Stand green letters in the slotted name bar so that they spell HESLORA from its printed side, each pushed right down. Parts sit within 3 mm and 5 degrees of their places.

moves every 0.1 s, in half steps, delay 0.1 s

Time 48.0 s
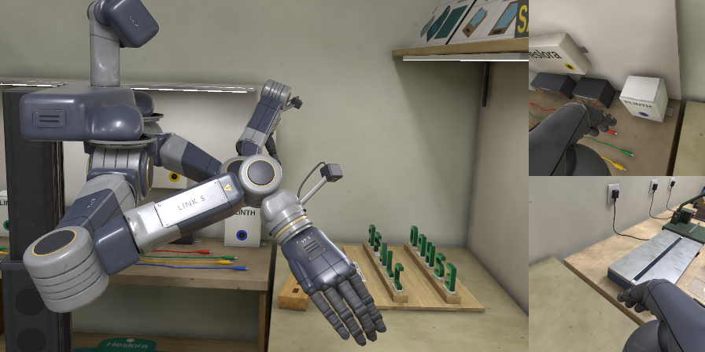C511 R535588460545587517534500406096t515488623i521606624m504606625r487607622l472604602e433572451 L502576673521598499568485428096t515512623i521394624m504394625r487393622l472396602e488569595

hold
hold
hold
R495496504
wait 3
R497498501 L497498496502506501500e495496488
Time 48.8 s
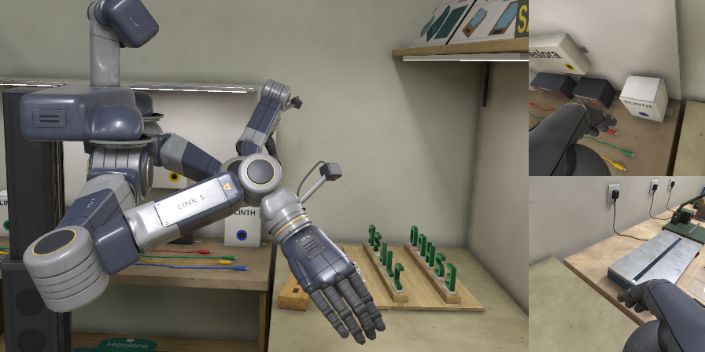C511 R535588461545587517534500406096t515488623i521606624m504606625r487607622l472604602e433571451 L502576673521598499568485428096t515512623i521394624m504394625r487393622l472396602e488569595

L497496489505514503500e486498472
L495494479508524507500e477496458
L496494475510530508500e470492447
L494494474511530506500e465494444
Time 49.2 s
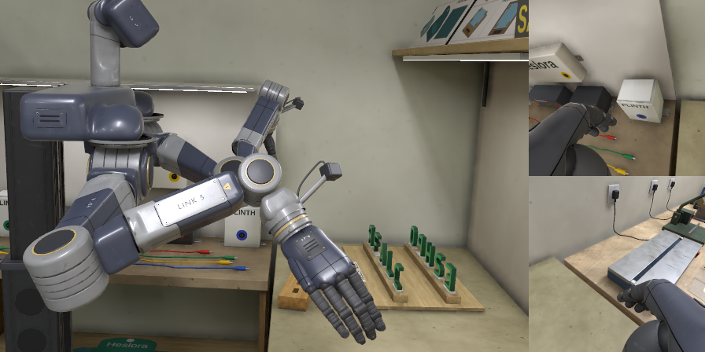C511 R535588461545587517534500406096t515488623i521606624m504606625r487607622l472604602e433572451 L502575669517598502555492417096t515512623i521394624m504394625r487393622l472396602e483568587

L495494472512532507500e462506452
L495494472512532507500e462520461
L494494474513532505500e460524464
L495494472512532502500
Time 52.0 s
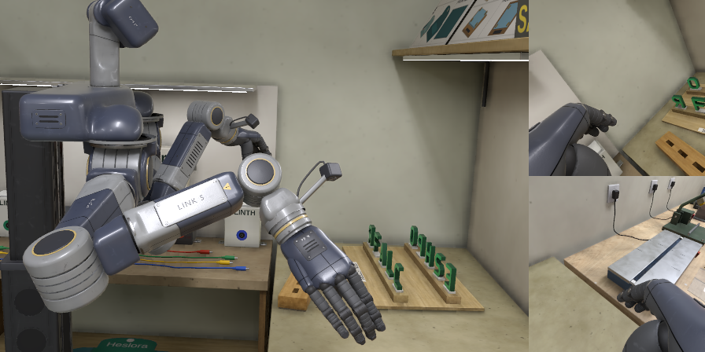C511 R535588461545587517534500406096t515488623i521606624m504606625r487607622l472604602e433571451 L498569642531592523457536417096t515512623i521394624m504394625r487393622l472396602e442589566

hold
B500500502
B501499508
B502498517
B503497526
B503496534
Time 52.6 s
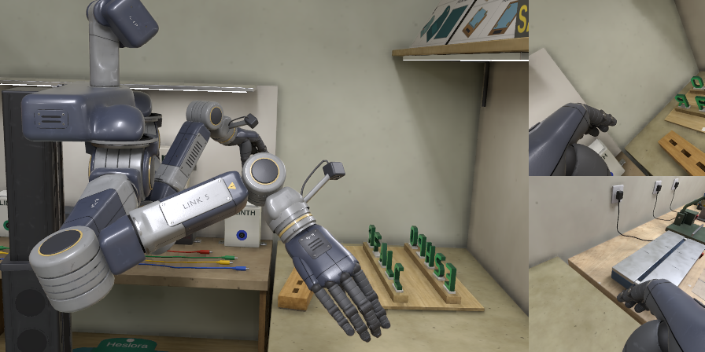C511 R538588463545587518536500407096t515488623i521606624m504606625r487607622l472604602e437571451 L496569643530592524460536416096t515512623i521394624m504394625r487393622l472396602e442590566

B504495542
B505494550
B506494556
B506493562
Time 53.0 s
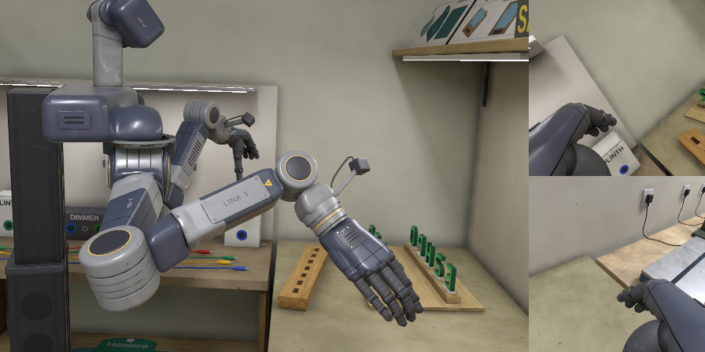C511 R553588478543587523548500412096t515488623i521606624m504606625r487607622l472604602e454571454 L489569652527592528470536411096t515512623i521394624m504394625r487393622l472396602e445590569

B507493568
B508492573
B508492576
B508491578
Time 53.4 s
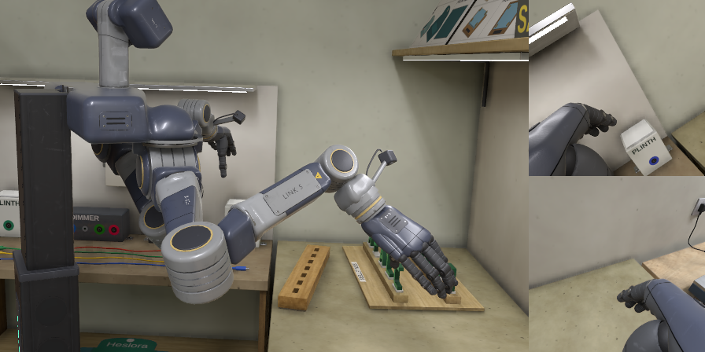C511 R575588512536587533567500426096t515488623i521606624m504606625r487607622l472604602e488571467 L473569666520592533492536407096t515512623i521394624m504394625r487393622l472396602e449589575

B508491580
B508491581
B508491581
B509491580
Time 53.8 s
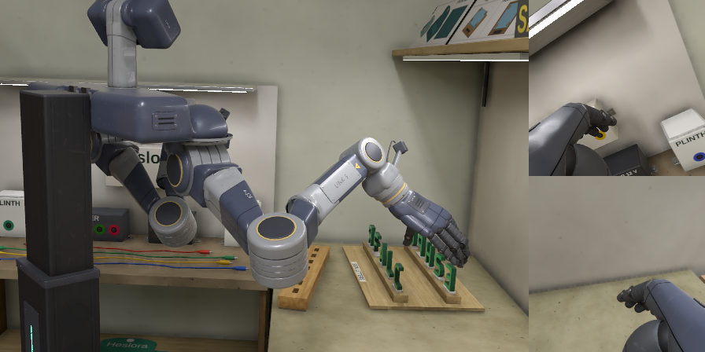C511 R588588545528588539581500442096t515488623i521606624m504606625r487607622l472604602e510571480 L455569674512592537512536407096t515512623i521394624m504394625r487393622l472396602e452589580

B509492578
B508492575
B507492571
B506493566
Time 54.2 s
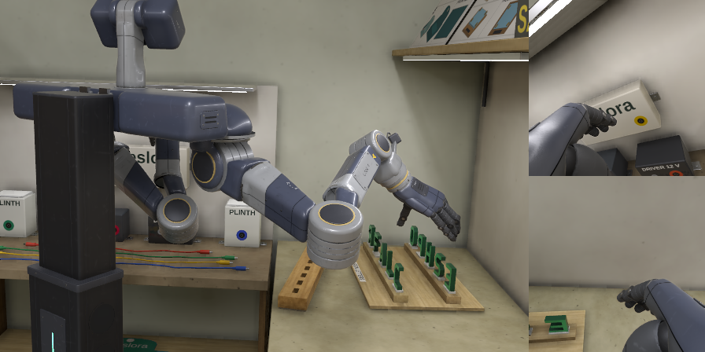C511 R594588591517588545594500465096t515488623i521606624m504606625r487607622l472604602e537571510 L432570680502592539536535414096t515512623i521394624m504394625r487393622l472396602e453589588

B506494559
B505494553
B505494546
B504495539
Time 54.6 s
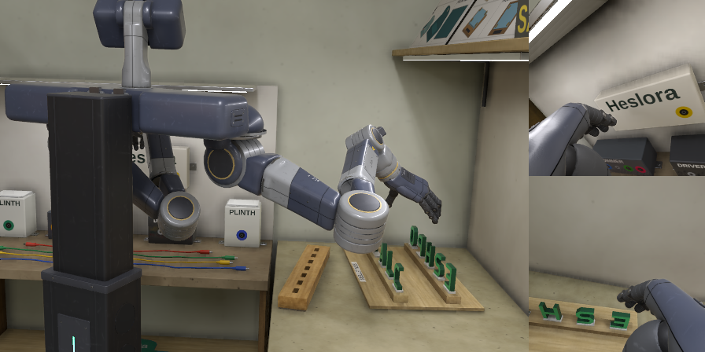C511 R591588617509588547598500480096t515488623i521606624m504606625r487607622l472604602e547571525 L417569679496592539549535420096t515512623i521394624m504394625r487393622l472396602e453589592

B503497531
B502498522
B501499513
hold
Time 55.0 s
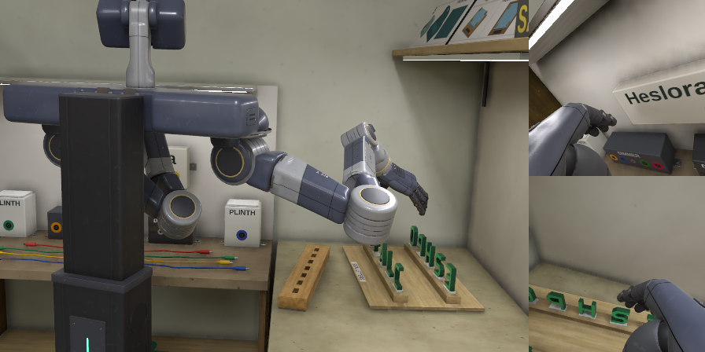C511 R587588634504588548600500491096t515488623i521606624m504606625r487607622l472604602e553571539 L408569678492592538557535426096t515512623i521394624m504394625r487393622l472396602e452590595

hold
hold
hold
hold
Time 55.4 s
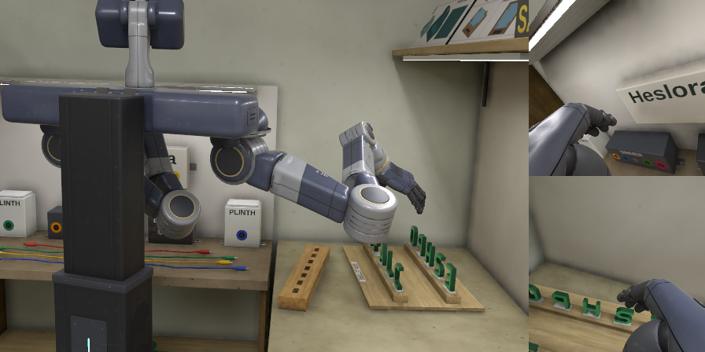C511 R587588634504587548600500491096t515488623i521606624m504606625r487607622l472604602e553571539 L407569678492592538557536426096t515512623i521394624m504394625r487393622l472396602e452590595

hold
hold
hold
E498500
E483499
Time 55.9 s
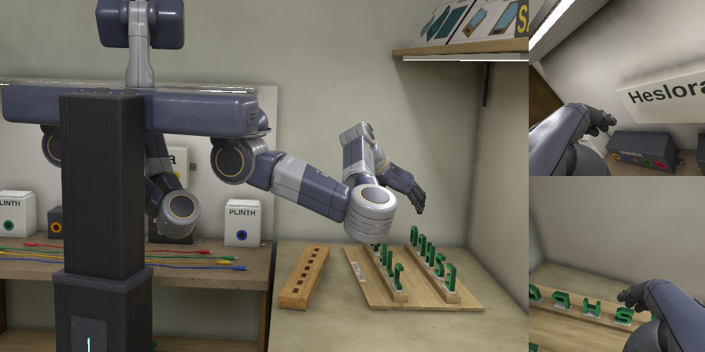C511 R587588635504587548600500491096t515488623i521606624m504606625r487607622l472604602e553571539 L407569678492592538557536426096t515512623i521394624m504394625r487393622l472396602e452590595

E456497
E424496
E393494
E369493
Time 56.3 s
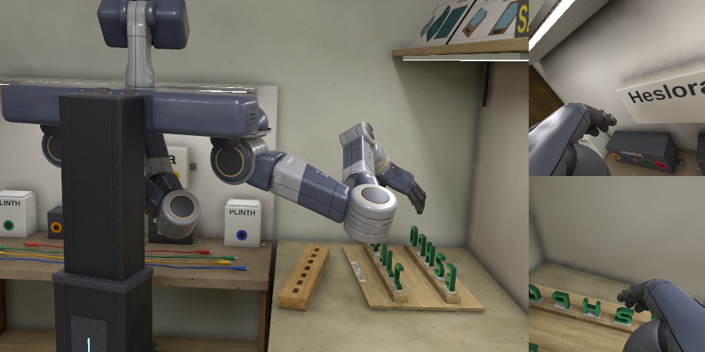C511 R587588635504587548600500491096t515488623i521606624m504606625r487607622l472604602e553571539 L407569678492592538557536426096t515512623i521394624m504394625r487393622l472396602e452590595

E353491
E349491
E355491
E372493
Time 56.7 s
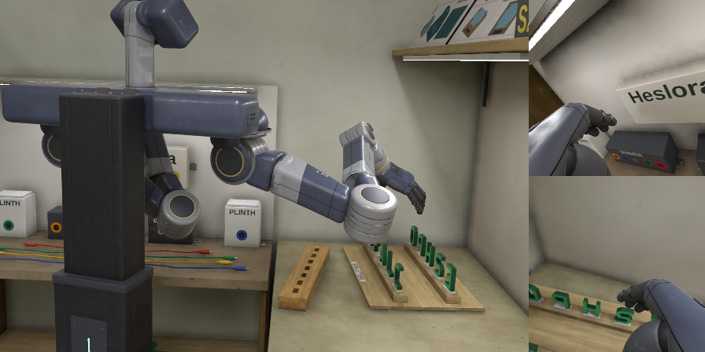C511 R587588635504587548600500491096t515488623i521606624m504606625r487607622l472604602e553571539 L407569678492592538557536426096t515512623i521394624m504394625r487393622l472396602e452590595

E398494
E432496
hold
hold
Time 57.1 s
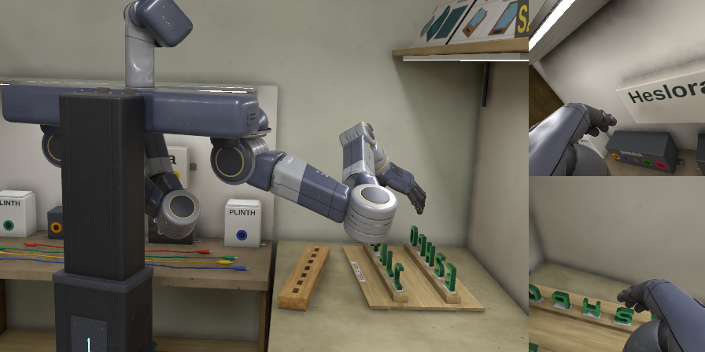C511 R587588635504587548600500491096t515488623i521606624m504606625r487607622l472604602e553571539 L407569678492592538557536426096t515512623i521394624m504394625r487393622l472396602e452590595

hold
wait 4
Rm500499500
Ri498500500m500485500r500492501l500499501
Ri496500500m500453485r500462496l502480507
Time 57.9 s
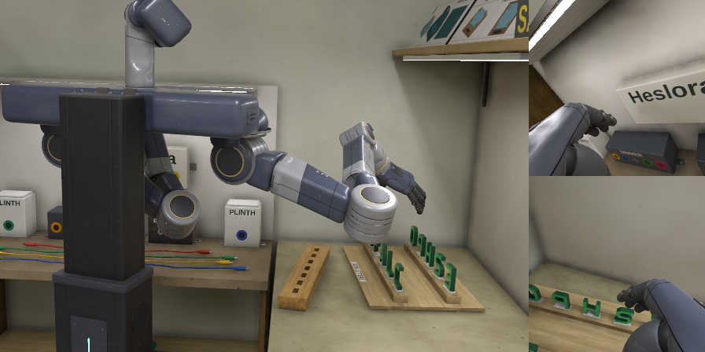C511 R587588635504587548600500491096t515488623i521606624m504605625r487606622l472604602e553571539 L407569678492592538557536426096t515512623i521394624m504394625r487393622l472396602e452590595

Ri495500500m501445465r502437471l505448498
Rm502459453r502447450l507438471
Ri498500500m502483465r502475452l505460452
Rr501496473l502487464
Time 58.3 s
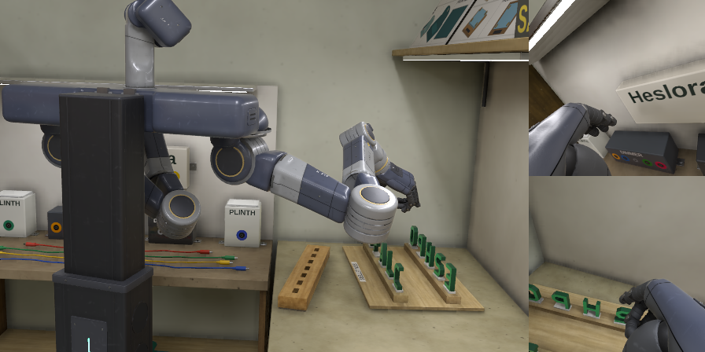C511 R587588635504587548600500491072t515488623i516604624m505546584r489541583l478542588e553571539 L407569678492592538557536426096t515512623i521394624m504394625r487393622l472396602e452590595

Rm501499495l500500483
hold
R509500503t500508501i500492501m500500499r500500499l500501497
R530502511500498500500t500512501i500489501
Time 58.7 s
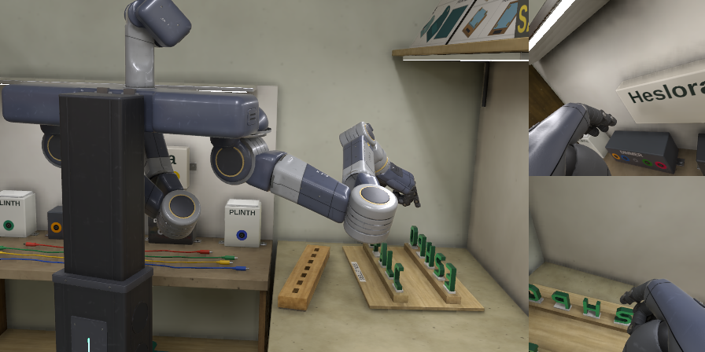C511 R587588635504587548600500491072t515488623i515605624m506544575r490540567l478538561e553571539 L407569678492592538557536426096t515512623i521394624m504394625r487393622l472396602e452590595

R553512519500496500500t500513501i500487501
R570528525500494500500t500513500i500487500e508506520
R578544530501494498500t500513500i500486500e508510526
R581554529501494498500t500513500i500488500e508516532
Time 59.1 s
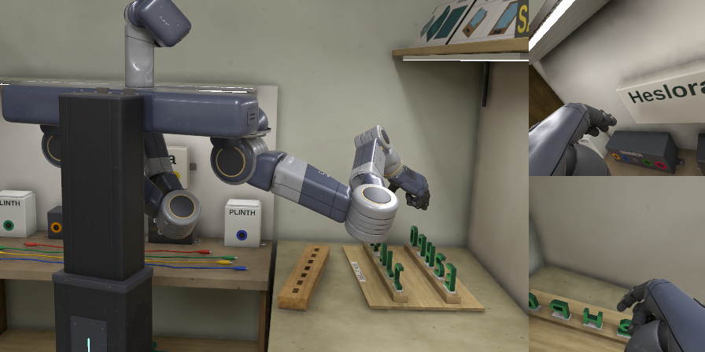C511 R600593640502588548600501495046t515505624i515587625m506544574r490540566l478539560e555573544 L407569678492592538557536426096t515512623i521394624m504394625r487393622l472396602e452589595

R573562526501492498500t500503500i500497500e506520532
R566566524501492498500t500506500i500495500m500500497r500500497l501500498e505522534
R549564517t500503500i500497500m500499500r500500499l501500500e502522530
R526558509501498498500m500500501e496524518
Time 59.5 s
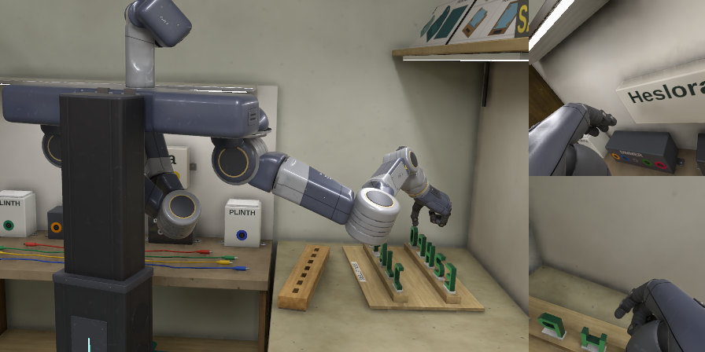C511 R615605645500588548600500500035t515513624i515580625m506544574r490540566l478539560e556576549 L407569678492592538557536426096t515512623i521394624m504394625r487393622l472396602e452590595

R508540503i500498500r500500501e494520506
R498518499t500505499i500494499m500500498r500500499l500500498
Rt500502500i500498500m500500499r500500501l500499500
R497498497500500500500t499500500i500502500m500500501
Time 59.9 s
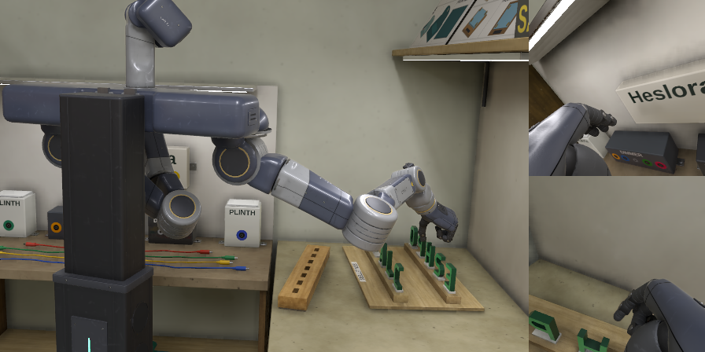C511 R618614647500588548600500501028t515517624i516575625m506544574r490540565l479539559e555579552 L407569678492592538557536426096t515512623i521394624m504394625r487393622l472396602e452590595

Rt500498501r500500501l500500501
Rt500499500m500500501
R497504501t500509500i499491500
R498518506t500512500i499489500
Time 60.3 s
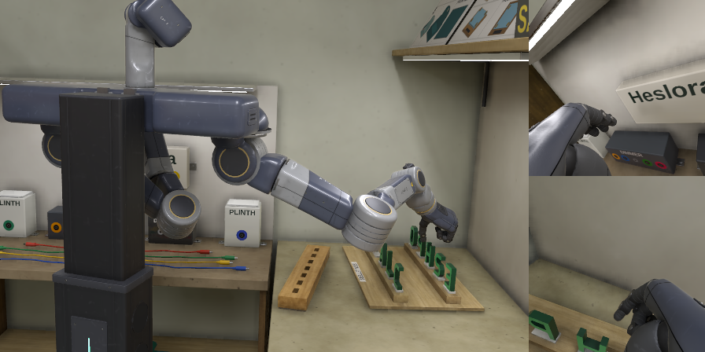C511 R618614646499588548600500501029t515517625i515577625m506544575r490540566l479539560e555580552 L407569678492592538557536426096t515512623i521394624m504394625r487393622l472396602e452590595

R497528509t500505500i500495500
R496530511t501505499i501496499m500500498r500500499l500500499
R497524508t500502500i500497500m499500500r500501500l501500500
Rt500502500i500497500m499500500
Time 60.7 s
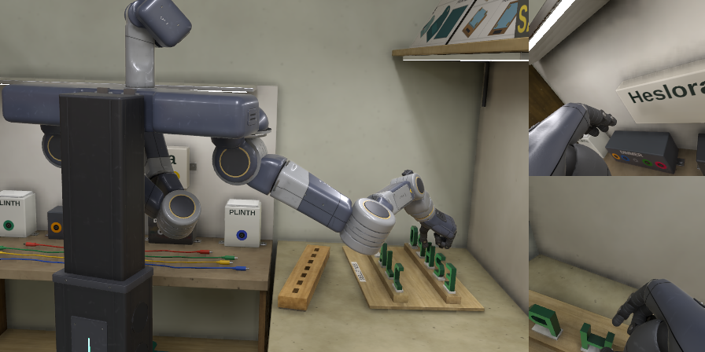C511 R618621649499588548600500501014t515527624i515567625m506543573r490540566l478539559e554583554 L407569678492592538557536426096t515512623i521394624m504394625r487393622l472396602e452590595

Rt500504499i500496499m500500498r500500498l500500498
Rt500501500i500499500m500500501r500499500l500500501
Rt500503500i500498500m501500500l500500499
Rt500504500i500497500m500500498r500501498l500501498
